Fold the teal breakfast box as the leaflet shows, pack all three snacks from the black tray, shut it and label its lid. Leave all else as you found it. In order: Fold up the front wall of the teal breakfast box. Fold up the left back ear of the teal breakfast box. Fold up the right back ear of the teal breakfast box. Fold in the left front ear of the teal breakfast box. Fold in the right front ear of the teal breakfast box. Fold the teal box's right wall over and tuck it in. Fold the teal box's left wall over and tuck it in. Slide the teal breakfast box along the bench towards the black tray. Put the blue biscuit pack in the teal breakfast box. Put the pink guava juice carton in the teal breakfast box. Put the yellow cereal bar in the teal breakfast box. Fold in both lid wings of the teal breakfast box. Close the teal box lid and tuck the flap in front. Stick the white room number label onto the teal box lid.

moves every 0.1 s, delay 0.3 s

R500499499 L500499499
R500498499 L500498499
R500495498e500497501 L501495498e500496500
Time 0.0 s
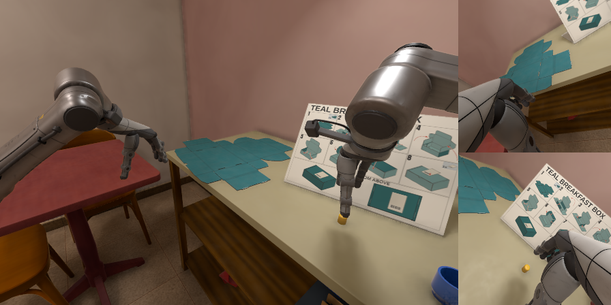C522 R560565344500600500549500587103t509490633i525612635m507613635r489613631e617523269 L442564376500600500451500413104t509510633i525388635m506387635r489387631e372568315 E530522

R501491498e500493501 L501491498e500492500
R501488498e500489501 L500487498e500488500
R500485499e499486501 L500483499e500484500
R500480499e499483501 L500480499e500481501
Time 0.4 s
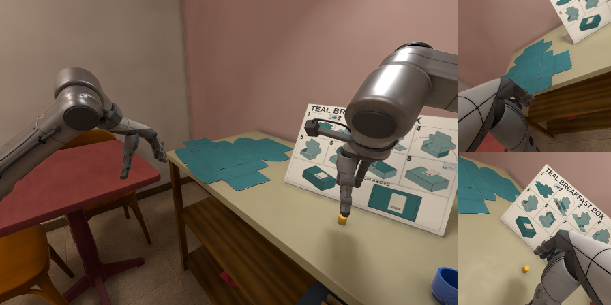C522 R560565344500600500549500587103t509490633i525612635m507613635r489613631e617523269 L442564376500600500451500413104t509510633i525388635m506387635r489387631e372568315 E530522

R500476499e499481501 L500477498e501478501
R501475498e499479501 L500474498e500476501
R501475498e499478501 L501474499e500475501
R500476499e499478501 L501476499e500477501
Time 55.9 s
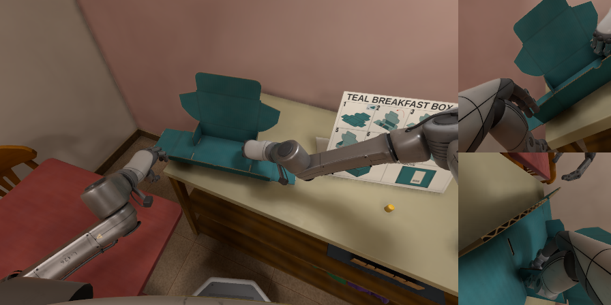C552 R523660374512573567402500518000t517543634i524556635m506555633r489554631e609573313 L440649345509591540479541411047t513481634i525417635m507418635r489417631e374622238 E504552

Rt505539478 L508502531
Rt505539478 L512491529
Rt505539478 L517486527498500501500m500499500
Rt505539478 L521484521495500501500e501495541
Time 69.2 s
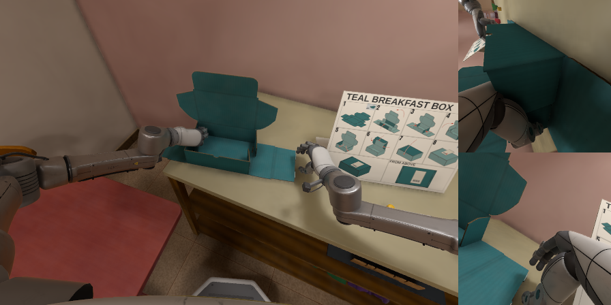C552 R565656360484586548508453588045t514520634i525582635m507582636r488583631e637598262 L466660395507555583401492513000t518455632i523442635m505442634r488443630e381597302 E504552

Lt503471485
Lt503471485
Lt503471485
R498502501 L499508500t503471485
R497508506500499500500 L499510500t503471485
R495512510500498500500 L499512500t503471485
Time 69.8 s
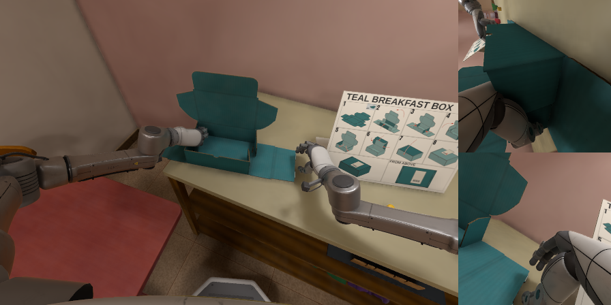C552 R565657361484586548508453588045t514520634i525582635m507582636r488583631e636598263 L466659395507555583401492513000t518455632i523442635m505442634r488443630e381597302 E504552

R492508509 Lt503471485
R489501505500500501500 L499512500t503471485
R491493503501500503500 Lt503471485
R491485502502500507500t500498501 Lt503471485
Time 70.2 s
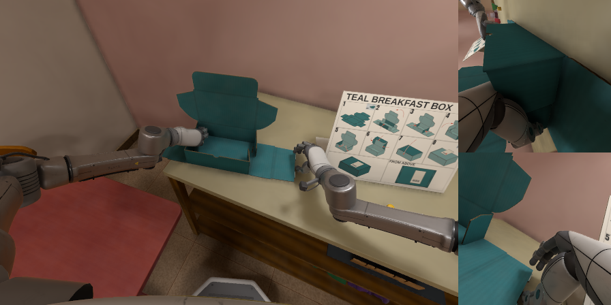C552 R563660364483586548507452588044t514522634i525582635m507582636r488583631e634601264 L466660396506555583401492513000t518455632i523442635m505442634r488443630e381597303 E504552

R488478502502500511500e502498497 Lt503471485
R482475503502500512500t501505500e500499500 Lt503471485
R475475506502500508500t501507500e495502509 Lt503471485
R468479508501501503500t501508500e490504519 Lt503471485
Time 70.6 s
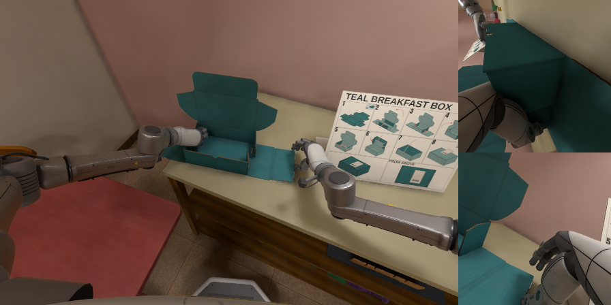C552 R561656364478584549509452587051t513514634i525582635m507582636r488583631e633601265 L465660396507555583401492514000t518456632i523442635m505442634r488443630e380597303 E504552

R461485510500501498500t501507500e482506529 Lt503471485
R457494511500502495500e473513532 Lt503471485
R459507510502507494500e464528526 Lt503471485
R464512507504510496500e460535518 Lt503471485
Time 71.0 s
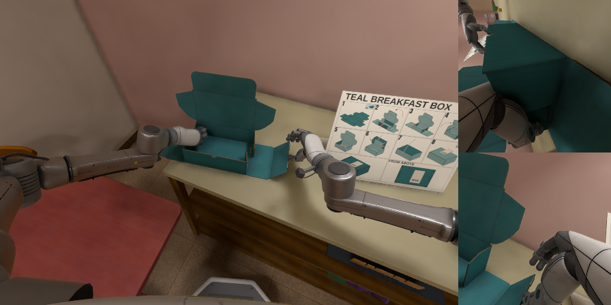C552 R552644367471582550512451587045t514520634i525582635m507582636r488583631e634598269 L465660397508555583401492514000t518455632i522442635m505442634r488443630e381597303 E504552

R469516504503510498500t500499500e461532514 Lt503472485
R473519504500508499500t500498500 Lt503472486
R477522504499504498500t499496500 Lt503472486
R482521503499500497500 L502510498503500500500t503472486
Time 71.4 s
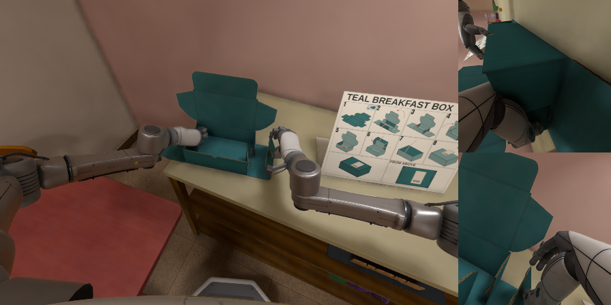C552 R537647370482582554516448584041t514524634i525582635m507582636r488583631e621607279 L466660396507555583401492514000t518455632i522442635m505442634r488443630e381597303 E504552

R491513500t499496500 L503505499500500500500t503471486
R502502498501499502500t499496500 L503501499498499500500t503472486
R520492493502499509500e523493485 L502501499t503471485
R536489489503499513500t499495500e536487474 Lt503471485
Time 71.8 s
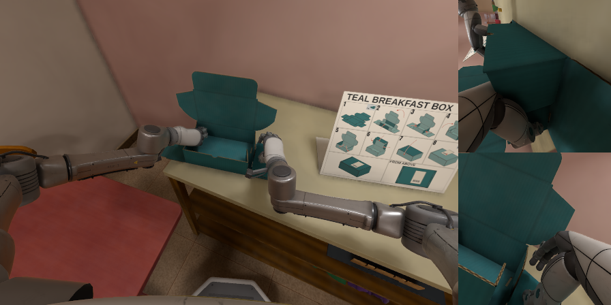C552 R529655371487583554518448584043t514522634i525582635m507582636r488583631e609616283 L466660396507556582401492514000t518455632i522442635m505442634r488443630e381596303 E504552

R545500488499500512500e537485470 Lt503472486
R543511490496501507500e529486475 Lt503472486
R525509494497501503500 Lt503472486
Rt500501500 Lt503472486
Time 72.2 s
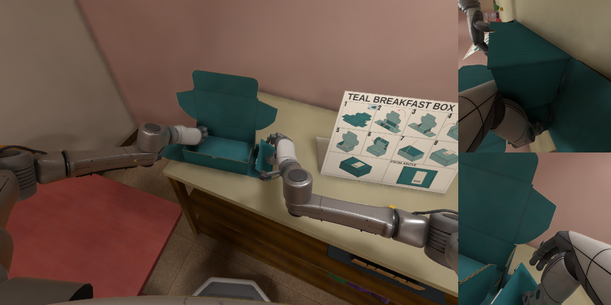C552 R538652367476580555523449583046t513519634i525582635m507582636r488583631e617613276 L466659395507558581401492514000t518455632i522442635m505443634r489444629e381593304 E504552

Rt500502500 Lt503472486
Lt503472486
Lt503472486
Lt503472486
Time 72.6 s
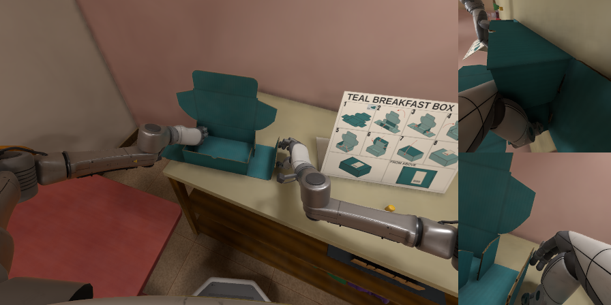C552 R547656365473581553526454585047t513518634i525582635m507582636r488583631e625610269 L466659395507557582401493513000t518455632i522442635m505443634r489444629e381594303 E504552

R501500499 Lt503472486
R502500499 Lt503472486
Lt503472486
Lt503472486
Lt503472486
Lt503472486
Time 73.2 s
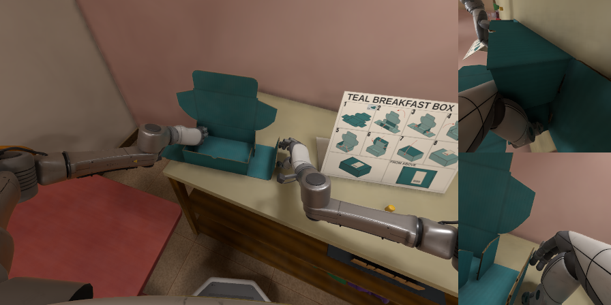C552 R547656365473581553526454585046t513519634i525582635m507582636r488583631e625610269 L466659395507557582401493513000t518455632i522442635m505443634r489444629e381594303 E504552

R492505500499498496500 L499505499502501500500t503472486
R482512501498497491500 L496510499506501499500t503472486
R480503502499495493500 L494512499505500499500t503472486
R486485502500493499500e502490512 L494511499503499500500t503472486
R486472503501491503500e509484510 Lt503472486
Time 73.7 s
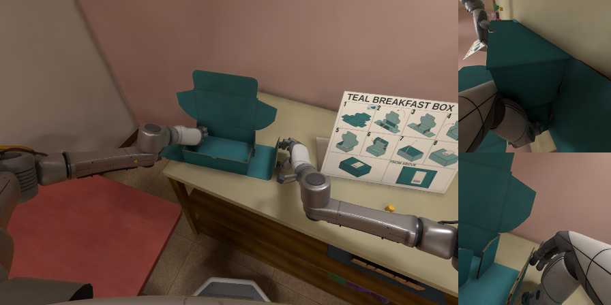C552 R546657365474581552524453585046t513519634i525582635m507582636r488583631e624610270 L466660395507557582401492514000t518455632i522442635m505443634r488444629e381595303 E504552

R483468505502491504500i500500501e507485510 Lt503472486
R478470507503490505500e502488511 Lt503472486
R472474507503489505500e497492513 Lt503472486
R469480508503490505500e493497514 Lt503472486
